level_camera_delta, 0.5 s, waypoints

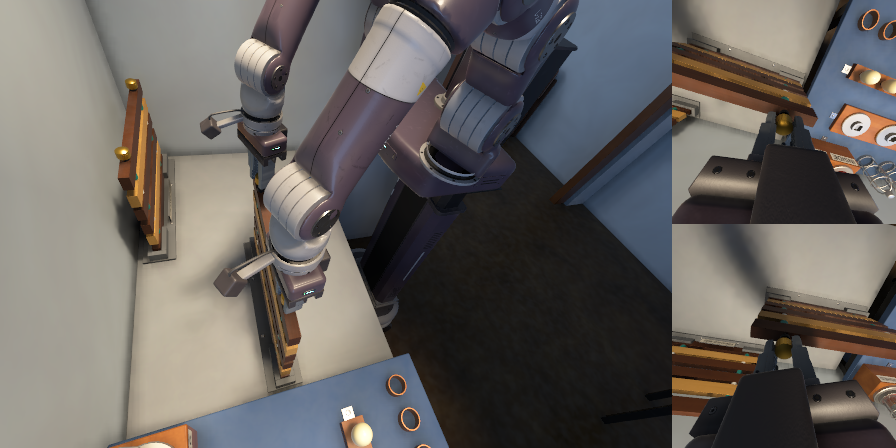R -70 457 476, -1 100 0, 63 0 -78, 24. L 12 458 218, 0 100 1, 44 0 -90, 24. Base. Camera 1522, 15 76 63, 98 -19 0

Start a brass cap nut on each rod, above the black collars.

R500512500500500500477 L500513500500500500477 B500500500
